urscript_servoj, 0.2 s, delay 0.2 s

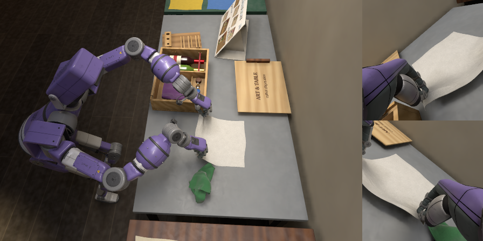R joints 114 27 -65 78 51 -78 40, 691 -99 72, 1 0 -100, 100 10 1, 0, tips 15 48 121, 21 55 125, 4 56 124, -12 51 122. L joints 146 25 -122 74 88 -46 47, 705 118 71, 1 0 -100, -99 11 -1, 0, tips 16 -47 122, 22 -54 124, 4 -55 125, -12 -51 122. Torso joints 289. Base. Camera 714 -688 1202, -9 56 -83, 100 9 -4
servoj([1.9834, 0.4629, -1.1380, 1.3594, 0.8917, -1.3582, 0.7035]) # right
rq_move(255) # right
set_thumb([0.015, 0.048, 0.121]) # right
set_index([0.021, 0.055, 0.125]) # right
set_middle([0.004, 0.056, 0.124]) # right
set_ring([-0.012, 0.051, 0.122]) # right
servoj([2.5474, 0.4428, -2.1236, 1.2860, 1.5279, -0.8062, 0.8246]) # left
rq_move(255) # left
set_thumb([0.016, -0.047, 0.122]) # left
set_index([0.022, -0.054, 0.124]) # left
set_middle([0.004, -0.055, 0.125]) # left
set_ring([-0.012, -0.051, 0.122]) # left
set_torso([0.289])
set_base([0.000, 0.000, 0.0000])

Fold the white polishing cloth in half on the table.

servoj([1.9739, 0.5791, -1.1363, 1.6486, 0.9213, -1.4742, 0.8383]) # right
set_thumb([0.017, 0.059, 0.116]) # right
set_index([0.020, 0.044, 0.121]) # right
set_middle([0.004, 0.052, 0.122]) # right
servoj([2.6128, 0.5856, -2.0710, 1.5920, 1.3810, -0.9044, 1.0028]) # left
set_thumb([0.017, -0.058, 0.116]) # left
set_index([0.021, -0.045, 0.120]) # left
set_middle([0.004, -0.051, 0.122]) # left
set_base([0.000, 0.000, 0.0001])
